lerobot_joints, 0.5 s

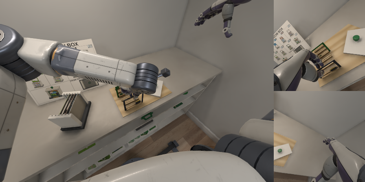R joints 126 75 -82 96 90 -97 21, 479 -440 346, 0 0 -100, 100 0 0, 96, tips 15 -37 106, 21 130 107, 4 130 108, -12 131 104, -31 125 84. L joints 109 0 -97 113 75 -98 125, 411 -82 107, 0 0 -100, -97 -25 0, 8, tips 15 -35 124, 24 -58 125, 6 -58 125, -10 -40 66, -22 -39 60. Torso joints 581. Base. Camera 126 -21 471, 64 -18 -75, -26 -96 0
{"right_j1.pos": 126.2, "right_j2.pos": 75.1, "right_j3.pos": -82.4, "right_j4.pos": 95.8, "right_j5.pos": 90.3, "right_j6.pos": -96.8, "right_j7.pos": 20.8, "right_grip.pos": 100, "right_thumb_x.pos": 15.3, "right_thumb_y.pos": -36.6, "right_thumb_z.pos": 106.3, "right_index_x.pos": 21.2, "right_index_y.pos": 129.8, "right_index_z.pos": 107.1, "right_middle_x.pos": 3.9, "right_middle_y.pos": 130.4, "right_middle_z.pos": 107.7, "right_ring_x.pos": -12.4, "right_ring_y.pos": 130.6, "right_ring_z.pos": 104.3, "right_little_x.pos": -30.6, "right_little_y.pos": 124.7, "right_little_z.pos": 83.8, "left_j1.pos": 109.0, "left_j2.pos": 0.5, "left_j3.pos": -96.9, "left_j4.pos": 112.9, "left_j5.pos": 74.9, "left_j6.pos": -98.2, "left_j7.pos": 125.2, "left_grip.pos": 9, "left_thumb_x.pos": 15.0, "left_thumb_y.pos": -34.7, "left_thumb_z.pos": 124.0, "left_index_x.pos": 24.0, "left_index_y.pos": -57.6, "left_index_z.pos": 125.5, "left_middle_x.pos": 5.8, "left_middle_y.pos": -58.3, "left_middle_z.pos": 125.1, "left_ring_x.pos": -10.1, "left_ring_y.pos": -40.0, "left_ring_z.pos": 65.9, "left_little_x.pos": -21.6, "left_little_y.pos": -39.3, "left_little_z.pos": 59.7, "t1.pos": 581.3, "forward.pos": 0.0, "left.pos": 0.0, "turn_left.pos": 0.0}

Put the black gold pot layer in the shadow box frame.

{"right_j1.pos": 126.2, "right_j2.pos": 75.1, "right_j3.pos": -82.4, "right_j4.pos": 95.8, "right_j5.pos": 90.3, "right_j6.pos": -96.8, "right_j7.pos": 20.8, "right_grip.pos": 100, "right_thumb_x.pos": 15.4, "right_thumb_y.pos": -36.7, "right_thumb_z.pos": 106.5, "right_index_x.pos": 21.1, "right_index_y.pos": 129.3, "right_index_z.pos": 106.7, "right_middle_x.pos": 4.1, "right_middle_y.pos": 130.9, "right_middle_z.pos": 107.5, "right_ring_x.pos": -12.7, "right_ring_y.pos": 130.9, "right_ring_z.pos": 104.4, "right_little_x.pos": -30.2, "right_little_y.pos": 124.5, "right_little_z.pos": 84.0, "left_j1.pos": 109.0, "left_j2.pos": 0.4, "left_j3.pos": -96.9, "left_j4.pos": 112.9, "left_j5.pos": 74.9, "left_j6.pos": -98.2, "left_j7.pos": 125.2, "left_grip.pos": 0, "left_thumb_x.pos": 16.5, "left_thumb_y.pos": -46.3, "left_thumb_z.pos": 120.5, "left_index_x.pos": 21.4, "left_index_y.pos": -50.6, "left_index_z.pos": 123.0, "left_middle_x.pos": 4.8, "left_middle_y.pos": -51.9, "left_middle_z.pos": 121.6, "left_ring_x.pos": -10.1, "left_ring_y.pos": -40.1, "left_ring_z.pos": 64.6, "left_little_x.pos": -21.5, "left_little_y.pos": -39.3, "left_little_z.pos": 58.4, "t1.pos": 581.3, "forward.pos": 0.0, "left.pos": -0.2, "turn_left.pos": 0.0}
